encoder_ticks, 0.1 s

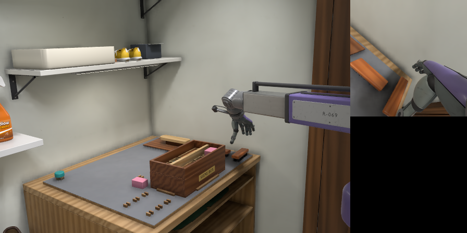R joints 9 88 182 -34 -74 71, 748 -202 104, 0 1 -100, 27 -96 -1, 93, tips 15 -27 113, 21 120 108, 4 122 112, -12 122 108, -29 116 87. Torso joints 694. Base. Camera -134 923 535, 74 -63 -22, -65 -76 -3
2148,3045,182,1658,1207,2860,93,15,-27,113,21,120,108,4,122,112,-12,122,108,-29,116,87,694,0,0,2048

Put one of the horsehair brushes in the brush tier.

2150,3030,182,1652,1224,2869,93,16,-28,113,21,120,108,4,122,112,-13,122,108,-29,116,86,694,0,0,2048
